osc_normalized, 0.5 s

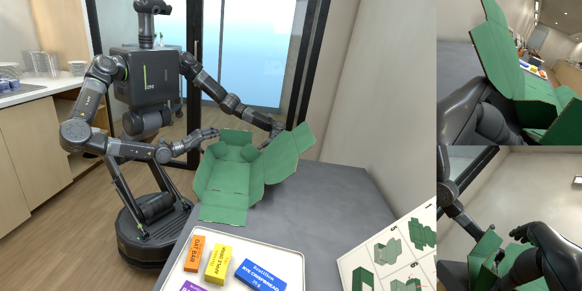R 406 24 100, 30 83 -46, 20 42 88, 96, tips 15 -10 123, 21 104 125, 4 104 125, -13 105 122, -28 103 103. L 575 192 46, -26 -86 -44, -91 38 -19, 96, tips 15 11 123, 24 -104 125, 6 -104 126, -10 -40 66, -22 -39 60. Base. Camera 1058 -705 557, -57 69 -43, 75 66 5

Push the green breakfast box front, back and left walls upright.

[0.024, 0.021, 0.017, -0.001, 0.001, -0.014, -1.00, 0.000, 0.000, 0.000, 0.000, 0.007, -0.002, 0.000, 0.000, 0.000, 0.000, 0.000, 0.000, 0.000, 0.005, -0.006, -0.052, -0.039, 0.022, 0.005, -0.105, 0.027, -1.00, 0.000, 0.000, 0.000, 0.000, 0.000, 0.000, 0.000, 0.000, 0.000, 0.000, 0.000, 0.000, 0.000, 0.000, 0.000, 0.000, 0.000, 0.000]
